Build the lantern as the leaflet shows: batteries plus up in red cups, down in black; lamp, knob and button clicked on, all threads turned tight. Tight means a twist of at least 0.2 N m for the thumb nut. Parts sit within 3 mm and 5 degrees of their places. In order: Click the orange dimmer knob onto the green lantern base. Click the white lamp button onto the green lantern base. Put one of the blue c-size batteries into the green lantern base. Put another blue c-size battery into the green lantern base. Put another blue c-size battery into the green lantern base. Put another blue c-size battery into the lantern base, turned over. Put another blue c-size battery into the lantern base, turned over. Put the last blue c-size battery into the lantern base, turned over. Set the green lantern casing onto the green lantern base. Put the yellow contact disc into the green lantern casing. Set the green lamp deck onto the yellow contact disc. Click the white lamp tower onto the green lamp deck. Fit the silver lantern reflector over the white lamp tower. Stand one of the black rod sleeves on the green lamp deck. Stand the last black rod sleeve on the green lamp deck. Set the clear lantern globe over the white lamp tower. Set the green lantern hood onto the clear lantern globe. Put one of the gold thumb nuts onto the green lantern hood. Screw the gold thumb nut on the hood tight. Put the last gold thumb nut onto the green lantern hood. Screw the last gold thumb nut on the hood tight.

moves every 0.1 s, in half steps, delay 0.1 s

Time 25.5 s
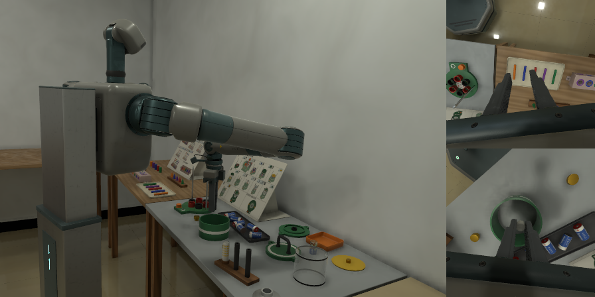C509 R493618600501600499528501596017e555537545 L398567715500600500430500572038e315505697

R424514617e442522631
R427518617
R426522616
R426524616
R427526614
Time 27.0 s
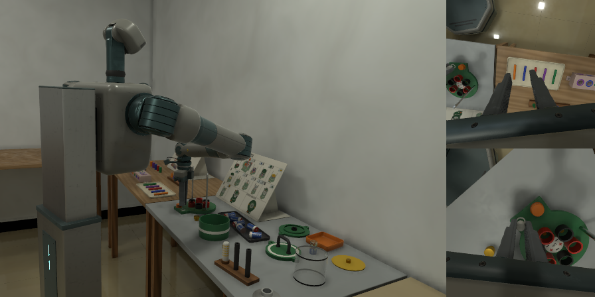C509 R459633656500600499528501596017e518550597 L398566715500600500430500572038e315504697

hold
hold
R502498496
hold
R502498496
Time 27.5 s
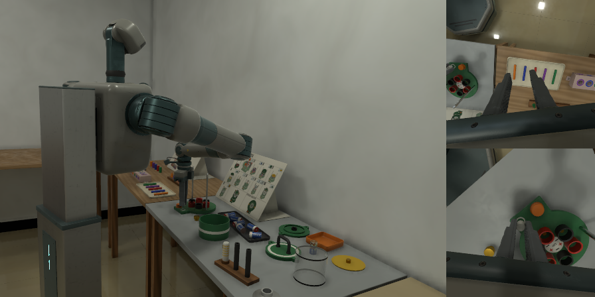C509 R459633656500600500528500596017e518550597 L398567715500600500430500572038e315504697

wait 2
R500500497
R500504497
R502508499
R502510499
R500512497
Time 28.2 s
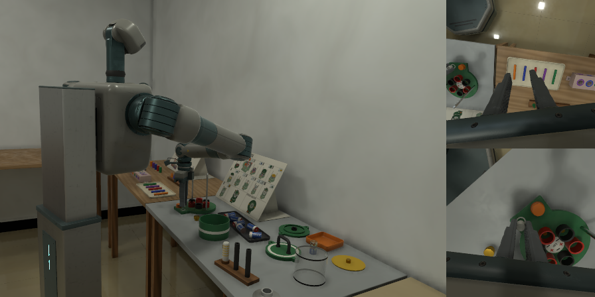C509 R459634656500600499528500596017e518550597 L398567715500600500430500572038e315504697

R500512497
R500512497
R500510497
R500510497
R500498497
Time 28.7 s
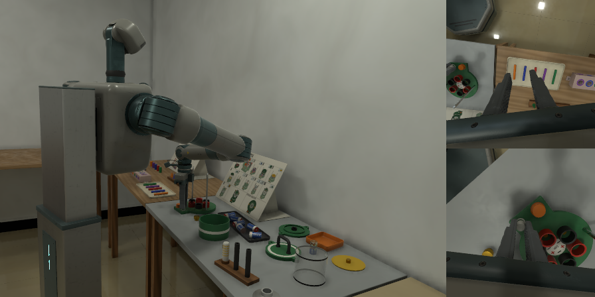C509 R459636656500600499528501596017e518552597 L398567715500600500430500572038e315504697

hold
hold
hold
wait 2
R500502497
R500504497
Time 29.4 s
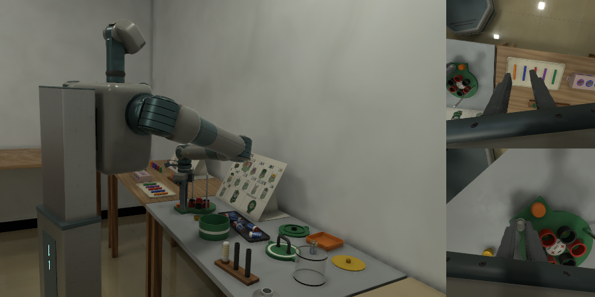C509 R459636656500600500528500596017e518552597 L398567715500600500430500572038e315504697

hold
R500502497
hold
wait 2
R500504497
R500508497
